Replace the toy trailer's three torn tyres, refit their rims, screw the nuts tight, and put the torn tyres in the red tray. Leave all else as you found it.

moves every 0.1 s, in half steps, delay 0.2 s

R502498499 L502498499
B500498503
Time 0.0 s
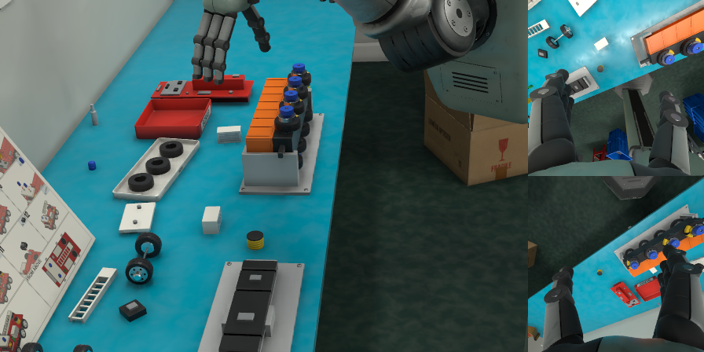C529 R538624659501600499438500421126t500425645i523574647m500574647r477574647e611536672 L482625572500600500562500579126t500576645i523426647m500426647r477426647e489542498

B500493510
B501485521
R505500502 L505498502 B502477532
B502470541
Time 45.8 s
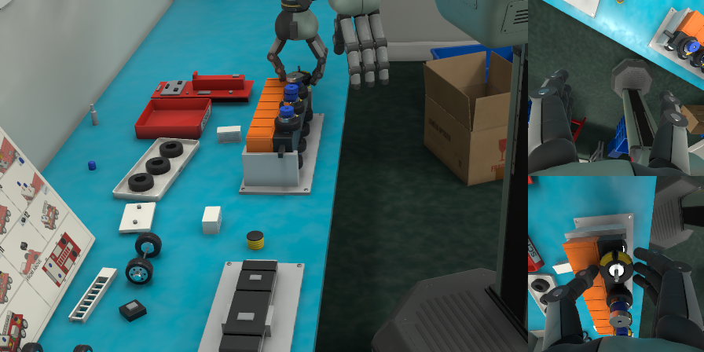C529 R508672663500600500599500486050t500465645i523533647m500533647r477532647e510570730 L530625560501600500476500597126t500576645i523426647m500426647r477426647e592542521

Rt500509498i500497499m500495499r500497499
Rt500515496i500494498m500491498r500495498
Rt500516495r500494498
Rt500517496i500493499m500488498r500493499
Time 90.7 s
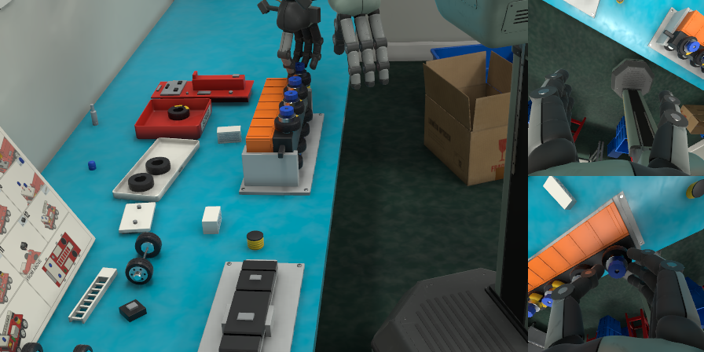C529 R508666663500600500537500593034t500474645i523525647m500525647r477525647e514560729 L530625560501600500476500597126t500576645i523426647m500426647r477426647e592542521

R503500501501390502500
R503498501501390502500e503490492
R503498501500392500500e499502498
R504498503502390499500e495514503
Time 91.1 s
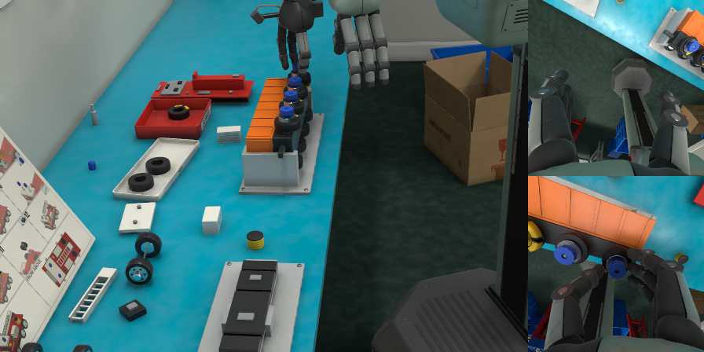C529 R508666663500600500457500590034t500474645i523525647m500525647r477525647e514558727 L530625560501600500476500597126t500576645i523426647m500426647r477426647e592541521

R504500503500392500500t500502500i500498500m500498500r500498500
R504498503500392500500t500505500i500494500m500494500r500495500
R504498503501398502500
R503498501500436500500t500505500i500494500m500494500r500495500
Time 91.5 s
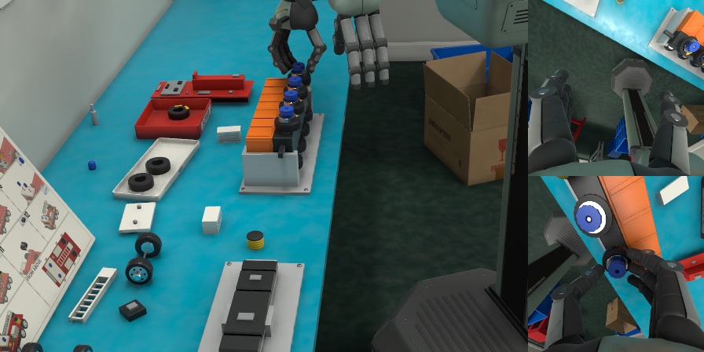C529 R509666663500600500404500529031t500475645i523523647m500523647r477523647e514559728 L529625560501600500476500597126t500576645i523426647m500426647r477426647e592542521

R502498499500476500500t500505500m500499500r500495500
Rt500502499i500499499m500497499r500499500
Rt500506498i500498499m500495498r500498499
R501500502500508500500t500510496i500496498m500492497r500497498e501496497
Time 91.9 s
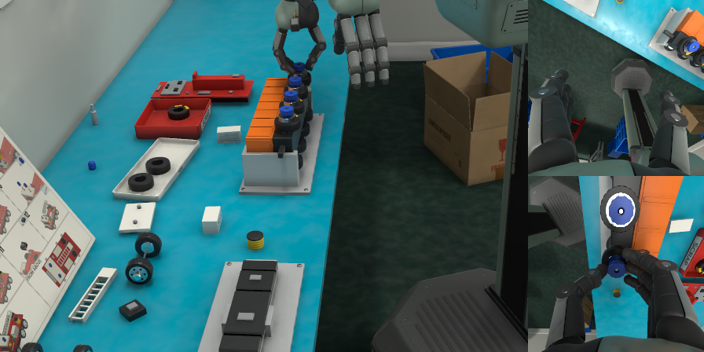C529 R509666663500600500400500500025t500479645i523517647m500522647r477518647e514559728 L530625560501600500476500597126t500576645i523426647m500426647r477426647e592542521

R503500501500546500500t500511496i500495498r500496498e499500498
R502498499500588500500t500511496i500495499m500491498r500496499
R500498500498608501500m500490497
R500498500498610501500m500489497r500498500e496508502
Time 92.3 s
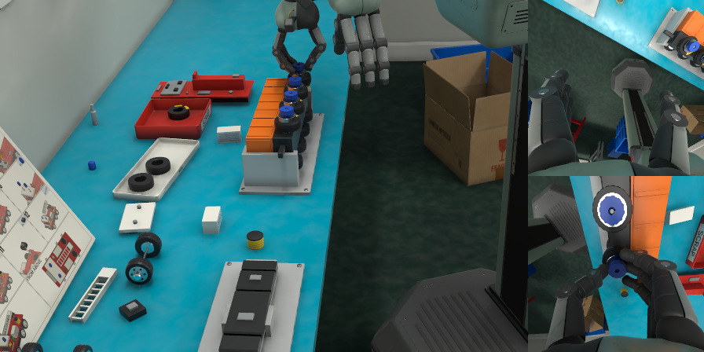C529 R509666663500600501406500534022t500482644i523513645m500522647r477514645e514559728 L530625560501600500476500597126t500576645i523426647m500426647r477426647e592542521

R500498500500610500500i500498500m500488497r500498500
R498498501500610500500
R498498501497610499500e497510504
R501498502497610499500t500510497
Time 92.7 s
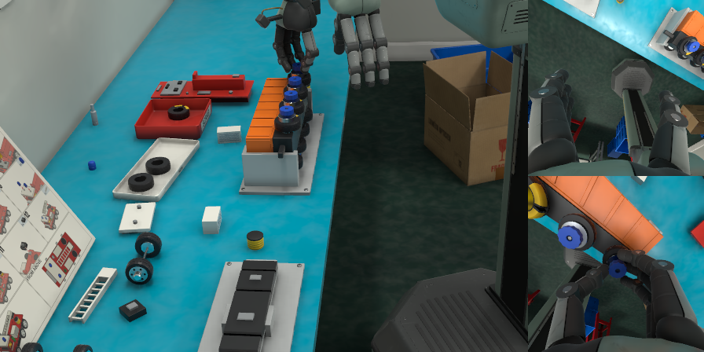C529 R508666663500600500461500592022t500482644i523511645m500521647r477512645e513561729 L530625560501600500476500597126t500576645i523426647m500426647r477426647e592542521

R501498502500610500500
R499500503500610500500e496510500
R501500502500608500500t500509497
R502498504498610501500t500508497i500501500m500490497r500501500
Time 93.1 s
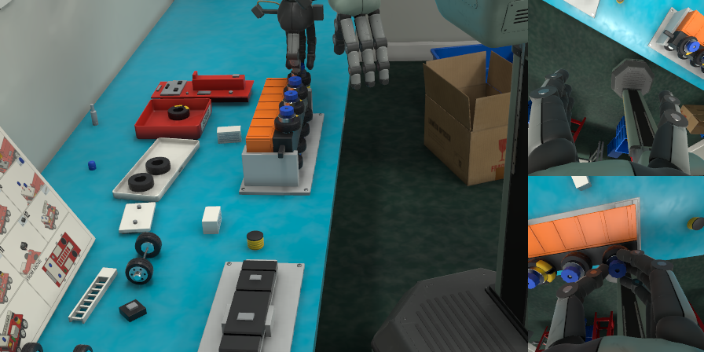C529 R508666663500600500542500591022t500482644i523510645m500521647r477512645e512563729 L530625560501600500476500597126t500576645i523426647m500426647r477426647e592541521

R502500504498610501500t500507498m500491498e498510505
R502500504499608498500t500506498
R502498504499608498500i500501501m500490498r500501501
R504500503500612500500e496508502
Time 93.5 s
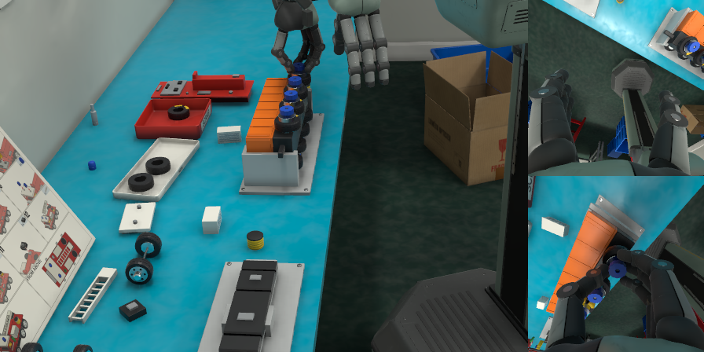C529 R508666663500600500595500531023t500481645i523511645m500522647r477512645e512565731 L530625560501600500476500597126t500576645i523426647m500426647r477426647e592542521

R504500503500612500500
R503500501498610501500t500506498i500501500m500492498e498506501
R503500501498610501500t500505498r500501500
R504500503500610500500
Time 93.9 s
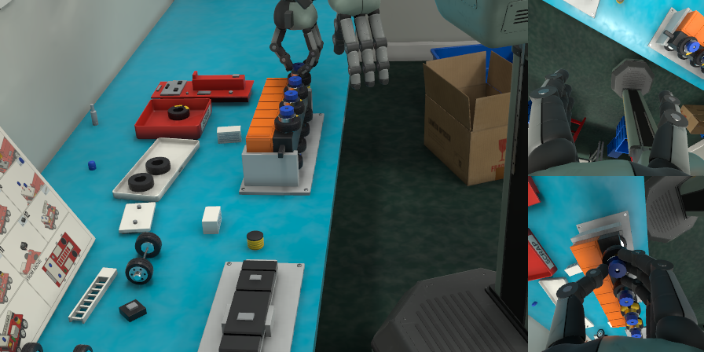C529 R508666663500600500587500451022t500481645i523512646m500521648r477513646e512567731 L530625560501600500476500597126t500576645i523426647m500426647r477426647e592542521

R503500501500612500500t500505499i500501500m500493498e496508500
R503500501500612500500t500506498m500492497
R504500500498608501500t500507498i500499500m500491498r500499500
R504500500498610501500e503492496
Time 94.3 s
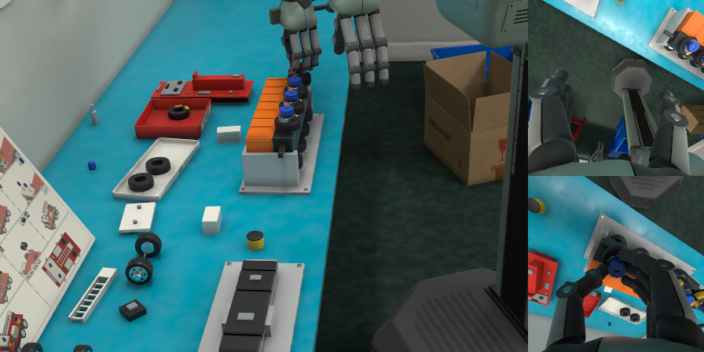C529 R508666664500600500523500403023t500481645i523513646m500521647r477514646e511569732 L530625560501600500476500597126t500576645i523426647m500426647r477426647e592542521

R503500501500610500500t500508498e505478491
R504500498500610500500
R504500498500608500500t500507498e495506498
R502500499499602498500t500505498m500494498
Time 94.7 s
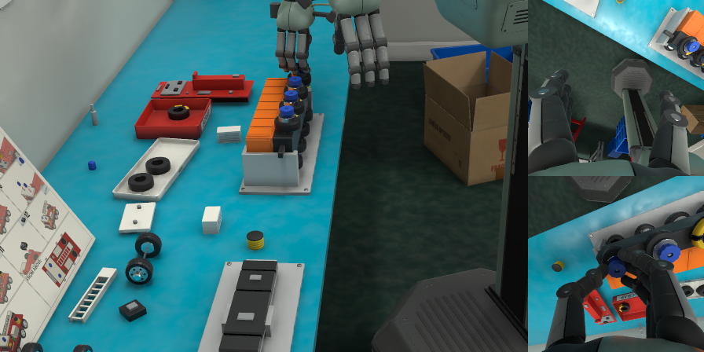C529 R509666664500600500444500417023t500481645i523512645m500521648r477513646e511567731 L530625560501600500476500597126t500576645i523426647m500426647r477426647e592542521

R502500499500566500500t500502499m500498499
R502500499500516500500t500499500m500501500e499498498
R503500501500458500500i500501500r500501500
R501500502500414500500t500499500i500502500m500501500r500502500e502494499
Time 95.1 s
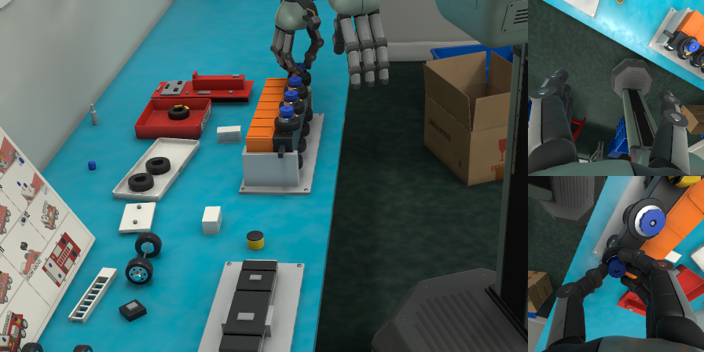C529 R509667663500600500412500452024t500480645i523512645m500522647r477513646e511568731 L530625560501600500476500597126t500576645i523426647m500426647r477426647e592542521

R501500502500396500500t500499500m500501500
R499498503500390500500t500497500i500504500m500503500r500504500e504490498
R499498503501390502500t500493500i500509501m500506500r500508501
R500498500501390502500t500495500i500510501m500504500r500508501
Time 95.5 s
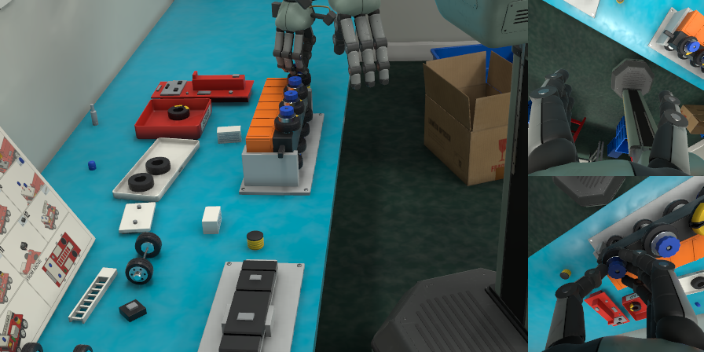C529 R508667664500600500465500406027t500478645i523514645m500523648r477515646e512567731 L530625560501600500476500597126t500576645i523426647m500426647r477426647e592542521

R502498499500388500500m500501499r500507501e502492495
R500498500500390500500m500498499
R500498500500390500500i500502500
R500498500500390500500e502492495
